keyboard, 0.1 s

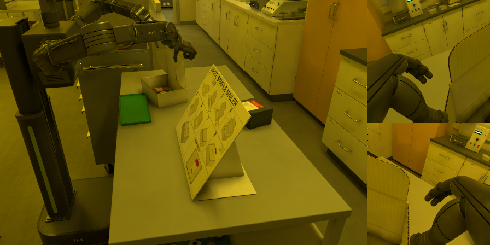R -10 394 1278, -9 90 43, 93 -8 37, 56, tips 12 5 104, 20 74 105, 5 74 106, -8 34 56, -18 33 50. L -108 399 1537, 16 90 -40, -98 9 -19, 56, tips 13 -5 105, 20 -74 105, 5 -74 105, -8 -34 56, -18 -33 50. Base. Camera 621, -1 49 87, 100 2 0

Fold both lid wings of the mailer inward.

R> a1 r1 s2 i1 e4 x1 L> a3 w1 k1 q4
